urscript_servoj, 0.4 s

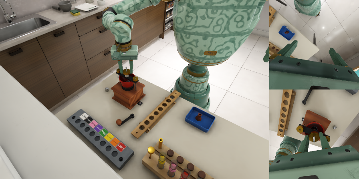R joints -6 64 10 127 115 -130 -108, 312 -406 184, 1 1 -100, 7 -100 -1, 35. L joints 102 48 -90 126 135 -113 115, 362 181 308, 0 1 -100, 0 100 1, 110. Torso joints 408. Base. Camera 917 -271 654, -71 -12 -70, -13 99 -4
servoj([-0.0983, 1.1143, 0.1663, 2.2104, 2.0115, -2.2650, -1.8796]) # right
rq_move(174) # right
servoj([1.7845, 0.8407, -1.5624, 2.1954, 2.3615, -1.9726, 2.0046]) # left
rq_move(0) # left
set_torso([0.408])
set_base([0.000, 0.000, 0.0000])

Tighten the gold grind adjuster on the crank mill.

servoj([-0.1244, 1.2326, 0.1046, 2.2055, 1.9382, -2.0642, -1.0455]) # right
rq_move(255) # right
servoj([1.7818, 0.8388, -1.5626, 2.1896, 2.3599, -1.9728, 2.0009]) # left
set_base([0.000, 0.000, 0.0001])
